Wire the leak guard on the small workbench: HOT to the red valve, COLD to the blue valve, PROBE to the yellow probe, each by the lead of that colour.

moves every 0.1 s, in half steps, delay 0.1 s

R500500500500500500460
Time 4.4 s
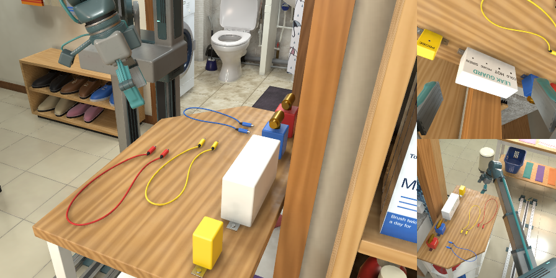C531 R468580424538593499490505599096e443534448

R500500500494482500460
R500500500481454500460
R500500500468420501460
R500500500456390504460
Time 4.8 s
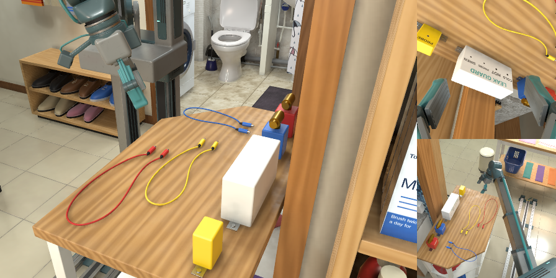C531 R468580424538593499478510597077e443534448

R500500500448372503460
R500500500446364504469
R500500500444360501500
R500500500444360503500
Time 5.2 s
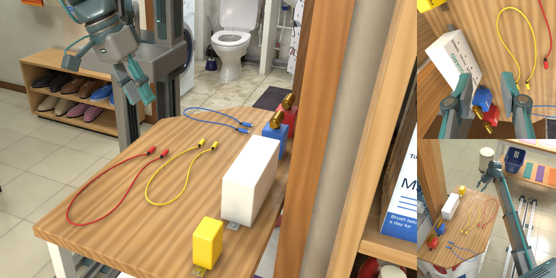C531 R468580424537593499424532557027e443534448

R497506516452382504500
R492516540464420504500
R485526571473450505500
R478536596473464510500
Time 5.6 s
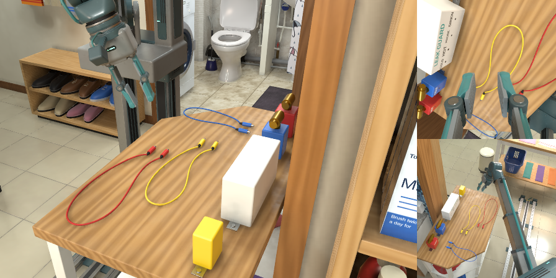C531 R467581426537593498407537495026e443534450

R474542610470466513500
R472544615467464514500
R473544618467462514500
R473544618466462513500
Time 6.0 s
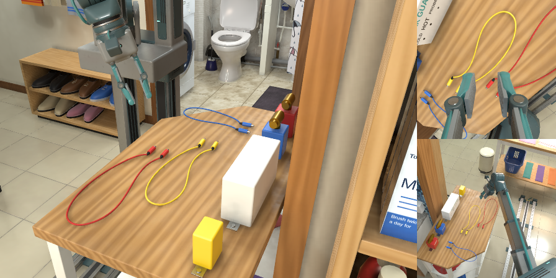C531 R463587443533594489408529472026e441540470

R473544618466462513500
R472544620465462515500
R473544618467462516500
R473544618467464514500
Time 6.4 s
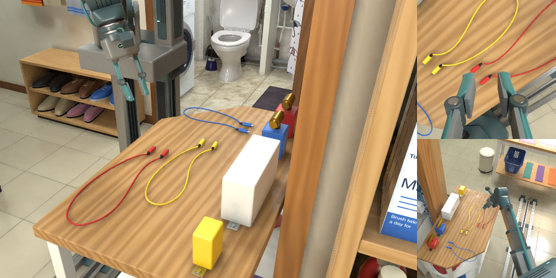C531 R459594462529593478415515450026e438547495

R476540608473470511500
R478536592480478508500
R485524567488486504500
R491514537
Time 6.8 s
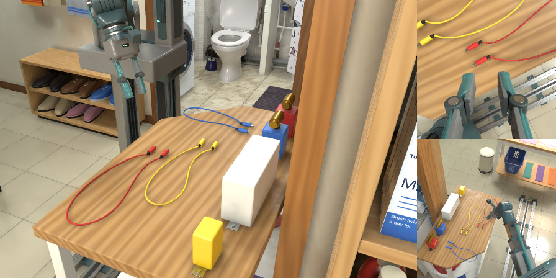C531 R455600478528591469424502436026e435555518

hold
hold
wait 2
B502500502
B505500506
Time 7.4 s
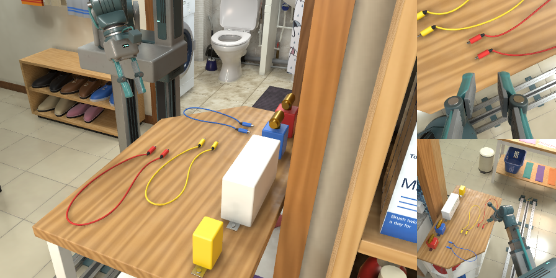C531 R454602481528590468425500434026e434557523

B508500510
B512500513
B515500517
B519500521
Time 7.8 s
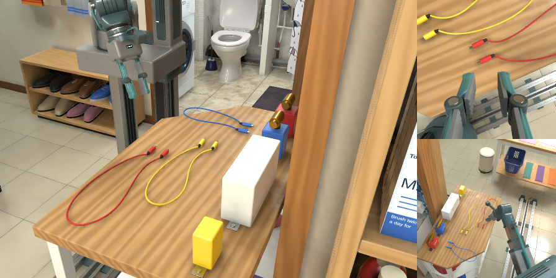C531 R457602479529591469427500432026e435557521

B522499525
B526498529
B530498533
B534498536
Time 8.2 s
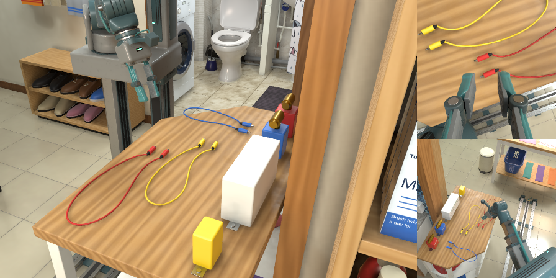C531 R465602474531591471432500427026e440557515

B538496539
B541494542
R500500500500500500500 B545492545
B548490548
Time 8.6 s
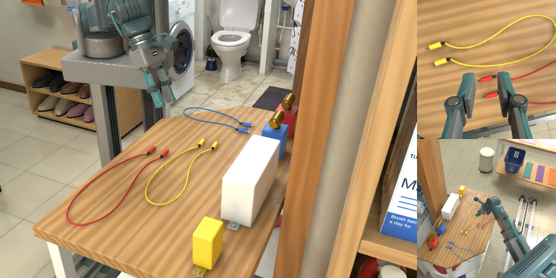C531 R478602465535591476442500418026e448557502

B552488550
B555485553
B558482555
R497500500 B560479558
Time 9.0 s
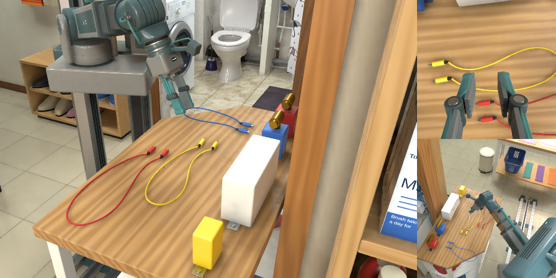C531 R488602458537591480453500412026e453557492

B563475559
B564471561
B565467562
B566464564
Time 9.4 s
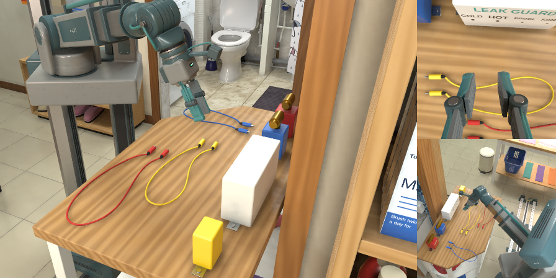C531 R498602450540591487469500405026e459557478

B566460565
B565455566
B564452566
B562449566
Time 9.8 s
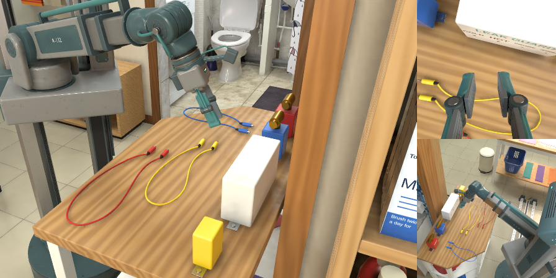C531 R506602444542591495489500401026e463557461

B559446566
B556443566
B554441566
B550440565
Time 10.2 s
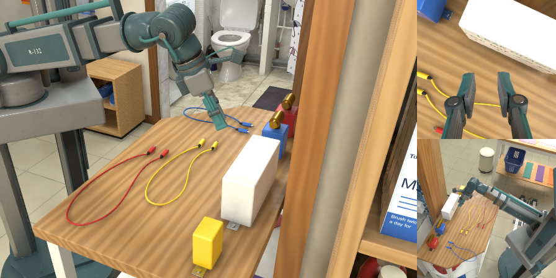C531 R508602441542591502506500400026e463557452

B546439564
B541439563
B538439562
B534439560
